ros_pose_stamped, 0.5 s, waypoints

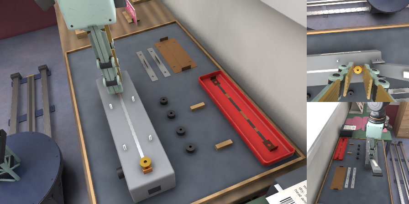R 582 -341 886, -1 0 -100, 21 98 0, 27. Camera 562 -781 1245, 16 67 -72, 94 -33 -11
pose: {position: {x: 0.5817, y: -0.3406, z: 0.8863}, orientation: {x: -0.106, y: -0.994, z: -0.001, w: 0.003}}
gripper: {position: 0.0272}

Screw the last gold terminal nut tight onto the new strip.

pose: {position: {x: 0.5829, y: -0.3405, z: 0.8866}, orientation: {x: 0.164, y: -0.986, z: 0.000, w: 0.002}}
gripper: {position: 0.0277}
